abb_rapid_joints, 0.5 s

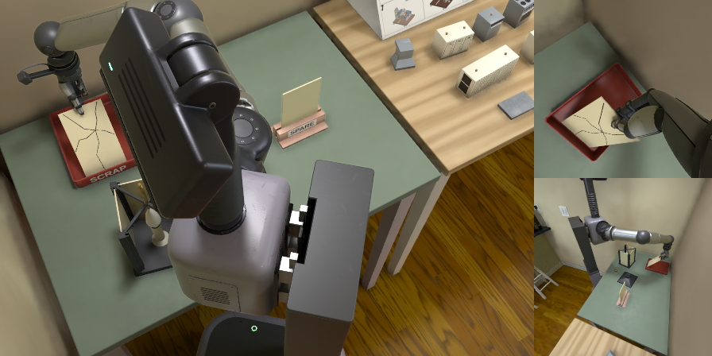R joints 102 59 55 70 -77 -70 58, 502 -362 932, -38 45 -81, 49 -64 -59, 0, tips 13 34 104, 20 43 106, 5 43 105, -9 37 47. Torso joints 838. Base. Camera -97 350 2002, 12 -50 -86, -98 -21 -1
MoveAbsJ [102.3,59.1,54.6,70.1,-76.6,-69.8,58.2], vmax, fine, tool0;
g_MoveTo 0.0;
Set_thumb [12.7,33.9,103.7];
Set_index [19.9,42.7,105.7];
Set_middle [5.1,43.0,105.2];
Set_ring [-8.5,36.6,47.0];
Set_torso [838.5];
Set_base [0.0,0.0,0.0];

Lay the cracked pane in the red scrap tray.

MoveAbsJ [101.6,59.0,54.2,70.4,-76.6,-68.6,58.7], vmax, fine, tool0;
g_MoveTo 0.5;
Set_thumb [19.7,71.0,78.7];
Set_index [13.2,19.7,92.7];
Set_middle [3.4,24.0,92.7];
Set_ring [-8.5,36.7,47.0];
